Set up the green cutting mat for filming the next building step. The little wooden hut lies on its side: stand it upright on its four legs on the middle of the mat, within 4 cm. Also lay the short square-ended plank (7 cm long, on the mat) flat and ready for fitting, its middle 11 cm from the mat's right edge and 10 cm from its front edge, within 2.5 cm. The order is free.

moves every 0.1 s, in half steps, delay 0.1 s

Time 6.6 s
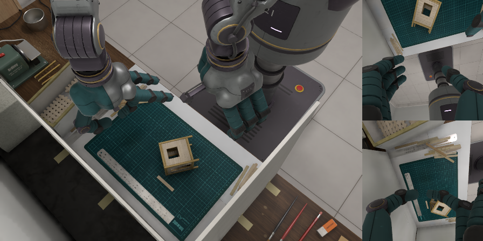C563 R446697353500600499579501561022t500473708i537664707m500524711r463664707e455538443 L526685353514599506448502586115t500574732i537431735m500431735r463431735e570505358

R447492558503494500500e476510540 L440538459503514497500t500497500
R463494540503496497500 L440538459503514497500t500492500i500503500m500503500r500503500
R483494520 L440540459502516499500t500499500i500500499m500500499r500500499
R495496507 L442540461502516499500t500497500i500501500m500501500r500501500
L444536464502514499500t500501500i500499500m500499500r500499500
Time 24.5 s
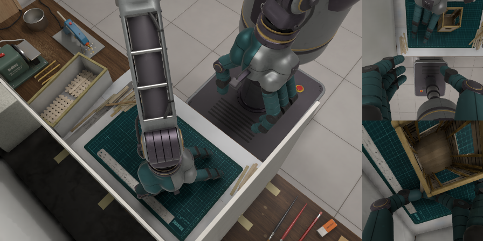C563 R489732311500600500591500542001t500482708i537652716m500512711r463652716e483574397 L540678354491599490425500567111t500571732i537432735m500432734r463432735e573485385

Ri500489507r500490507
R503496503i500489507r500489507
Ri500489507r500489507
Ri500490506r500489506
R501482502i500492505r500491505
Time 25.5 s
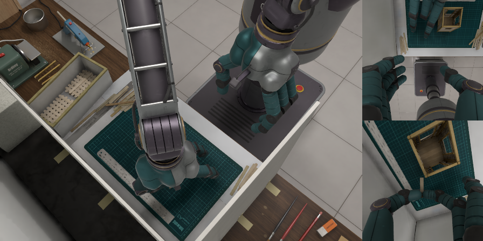C563 R490711310500600499591501542001t500482708i537632729m500512711r463632729e482559400 L540678354491599490425500567111t500571732i537432735m500432734r463432735e573485385

R494404529505492496500
R479424561505486496500
R468452587506482495500
R461476601508478493500
R462492605506478492500e439492567
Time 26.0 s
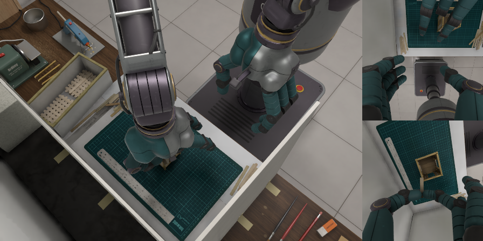C563 R483697328502600502583497556001t500482708i537632729m500512711r463632729e473543414 L540678355491599490425500566111t500571732i537432735m500432734r463432735e573485385

R462498605506480492500
R461502607508480493500
R462506605509480492500
R467524598509480492500
R469546589508482493500
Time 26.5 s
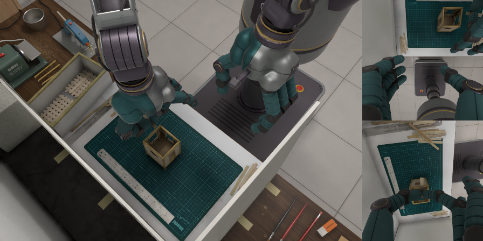C563 R475699352506600506572492569001t500482708i537632729m500512711r463632729e461539432 L540678355491599490425500567111t500571732i537432735m500432734r463432735e573485385

R479574567506486495500
R491592538
R502602514503498500500
R508602501
R510588496
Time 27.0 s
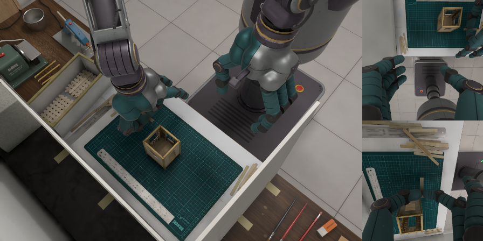C563 R472726362509599510566487574001t500482708i537632729m500512711r463632729e456556430 L540678355491599490425500567111t500571732i537432735m500432734r463432735e573485385

R507570496
R503548497
R503532500e499532493
R501516502
hold
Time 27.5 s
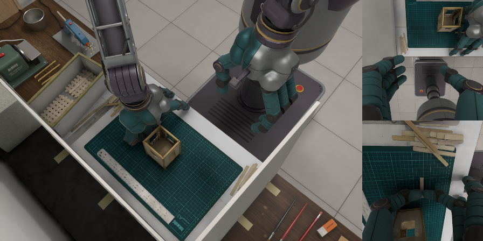C563 R473737361508599509566488574001t500482708i537632729m500512711r463632729e456566426 L540678355491599490425500566111t500571732i537432735m500432734r463432735e573485385

hold
hold
Ri500499500m500495497
Rt500501500m500498499
Rt500499500i500501500m500501500
Ri500501500
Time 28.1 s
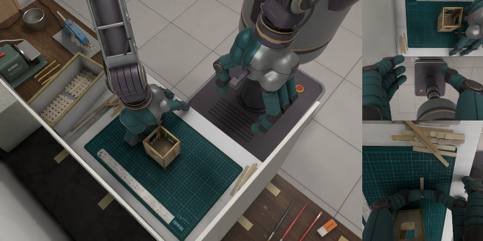C563 R473737361508599509567488574001t500482708i537631729m500512711r463632729e457565426 L540678355491599490425500566111t500571732i537432735m500432734r463432735e573485385

Rt500498500m500502500
Rt500497500m500503500
Rt500495500m500504500
Rt500489501i500514491m500510500r500515492
Rt500488502i500521487r500521487
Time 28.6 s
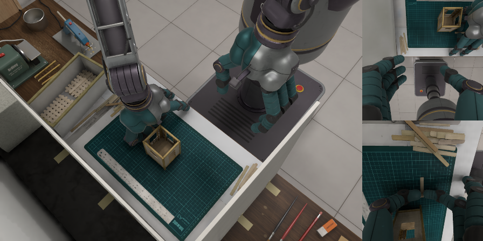C563 R473737361508599509567488574009t500479707i537633729m500516711r463632728e457566426 L540678355491599490425500566111t500571732i537432735m500432734r463432735e573485385

Rt500489501i500521486r500521486
Ri500517487r500517487
Ri500512490r500512490
Rr500508493
Rt500498501i500504496
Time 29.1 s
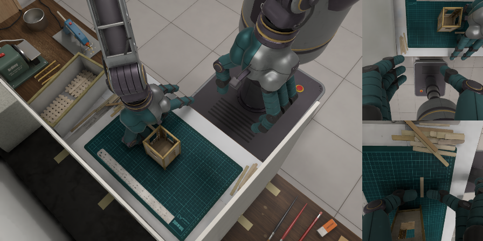C563 R473737361508599509567488574027t500469707i537661709m500524711r463661709e457565426 L540678355491599490425500566111t500571732i537432735m500432734r463432735e573485385

Rt500499501i500502498r500502498
Rt500500502
hold
Rt500501502r500501500
hold
R501490502t500501501
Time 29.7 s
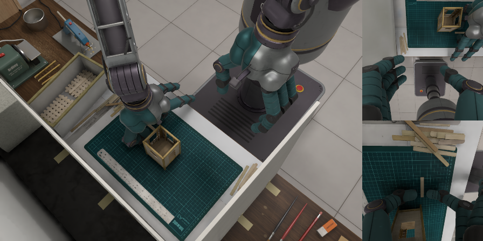C563 R473737361507599508567489574026t500469708i537664706m500524711r463665706e457565426 L540678355491599490425500566111t500571732i537432735m500432734r463432735e573485385

R503474503500500500500t500502501
R501452502497500503500
R503430503495498504500t500503499
R494414511495498504500
R480406523497500503500t500502499
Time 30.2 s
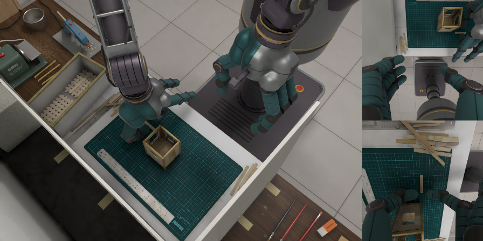C563 R472723362504600505566493575023t500472708i537664706m500524711r463664707e457552430 L540678355491599490425500567111t500571732i537432735m500432734r463432735e573485385

R465410536497500503500
R456418547497500503500
R453426552498500501500
R454434548498500501500
R462448542
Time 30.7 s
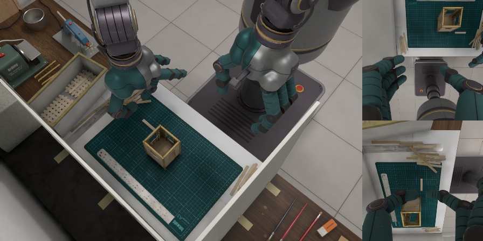C563 R462704372501600501566499575022t500473708i537664706m500524711r463664707e456532447 L540678355491599490425500566111t500571732i537432735m500432734r463432735e573485385

R471460531500502500500
R483474517
R494488508
hold
hold
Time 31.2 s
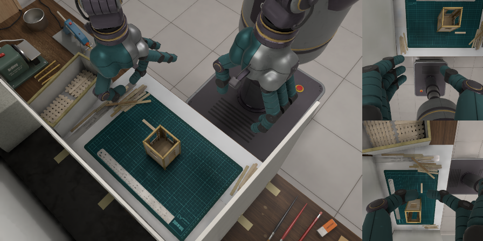C563 R457697377501600500567500575022t500473708i537664706m500524711r463664707e456528454 L540678355491599490425500567111t500571732i537432735m500432734r463432735e573485385

hold
hold
hold
R504496499
hold
hold
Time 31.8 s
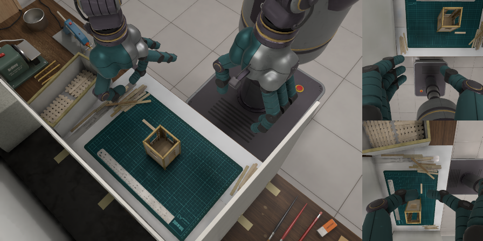C563 R457697377501600500567500575022t500473708i537664706m500524711r463664707e456528453 L540678355491599490425500567111t500571732i537432735m500432734r463432735e573485385

hold
hold
hold
hold
hold
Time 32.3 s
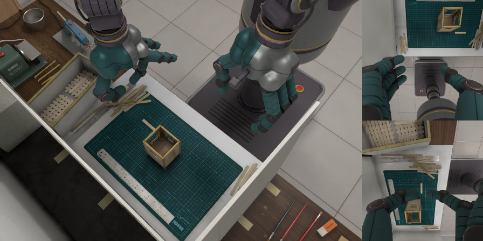C563 R457697377501600500567500575022t500473708i537664706m500524711r463664707e456528453 L540678355491599490425500566111t500571732i537432735m500432734r463432735e573485385

hold
hold
hold
hold
hold
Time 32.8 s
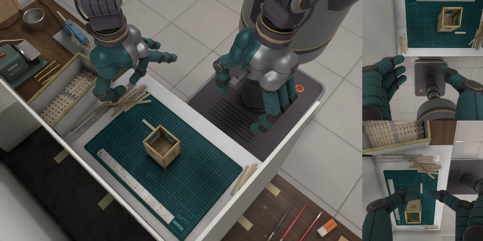C563 R457697377501600500567500575022t500473708i537664706m500524711r463664707e456528453 L540678355491599490425500566111t500571732i537432735m500432734r463432735e573485385

done
